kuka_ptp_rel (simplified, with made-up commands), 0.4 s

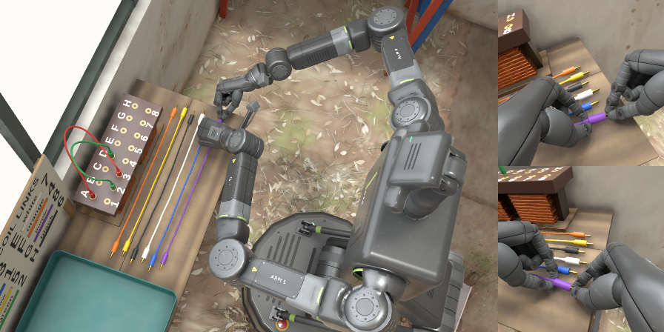R joints 49 67 -73 97 96 -15 25, 488 -248 15, 1 67 -74, 100 -2 0, 0, tips 15 40 124, 17 51 125, 6 44 67, -10 42 60, -22 40 54. L joints 65 -3 -88 78 25 -64 96, 489 -197 20, -1 -37 -93, -100 2 0, 0, tips 15 -37 125, 16 -55 126, 6 -44 66, -9 -41 59, -21 -40 54. Torso joints 257. Base. Camera 341 439 1509, 1 -35 -94, -94 -32 10

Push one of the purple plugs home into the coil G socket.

R: PTP_REL {A1 0.44, A2 4.50, A3 4.07, A4 1.93, A5 6.98, A6 -4.51, A7 -4.99}
R: GRIP(7.2)
R: SET_thumb({thumb_x -0.8, thumb_y -14.8, thumb_z 2.2})
R: SET_index({index_x -2.7, index_y 17.2, index_z 1.9})
R: SET_middle({middle_x 0.0, middle_y -0.1, middle_z 5.7})
R: SET_ring({ring_x 0.1, ring_y -0.9, ring_z 5.4})
R: SET_little({little_x 0.0, little_y -1.8, little_z 3.9})
L: PTP_REL {A1 2.62, A2 0.48, A3 -0.71, A4 4.15, A5 0.35, A6 -2.96, A7 -3.19}
